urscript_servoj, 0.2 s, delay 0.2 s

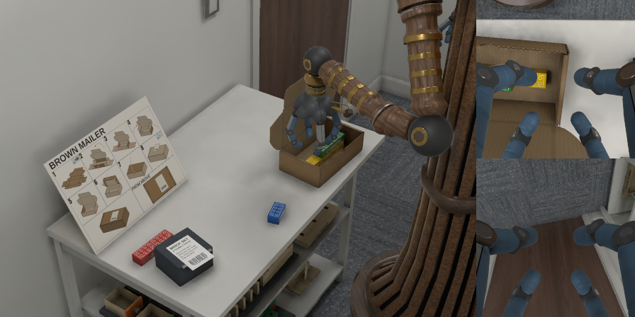R joints 2 7 8 103 17 -100 -84, 632 -249 164, 21 28 -94, 18 93 31, 66, tips 0 -43 179, 43 0 179, 0 43 179, -42 0 179. L joints 2 -42 31 137 21 -99 -25, 188 425 155, 0 -1 -100, -100 4 0, 68, tips 0 44 179, 44 0 179, 0 -43 179, -43 0 179. Torso joints 548. Base. Camera -1512 1039 1445, 78 -17 -60, -22 -97 -1
servoj([0.0409, 0.1237, 0.1446, 1.7983, 0.3021, -1.7446, -1.4626]) # right
rq_move(168) # right
set_thumb([0.000, -0.043, 0.179]) # right
set_index([0.043, 0.000, 0.179]) # right
set_middle([0.000, 0.043, 0.179]) # right
set_ring([-0.042, 0.000, 0.179]) # right
servoj([0.0312, -0.7254, 0.5444, 2.3962, 0.3643, -1.7361, -0.4386]) # left
rq_move(167) # left
set_thumb([0.000, 0.044, 0.179]) # left
set_index([0.044, 0.000, 0.179]) # left
set_middle([0.000, -0.043, 0.179]) # left
set_ring([-0.043, 0.000, 0.179]) # left
set_torso([0.548])
set_base([0.000, 0.000, 0.0000])

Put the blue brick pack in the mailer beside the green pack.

servoj([0.0406, 0.1241, 0.1442, 1.7973, 0.3007, -1.7435, -1.4624]) # right
set_index([0.042, 0.000, 0.179]) # right
servoj([0.0507, -0.7489, 0.6042, 2.4007, 0.4040, -1.7295, -0.4768]) # left
rq_move(166) # left
set_middle([0.000, -0.044, 0.179]) # left
set_ring([-0.044, 0.000, 0.179]) # left
set_base([0.000, 0.000, -0.0001])
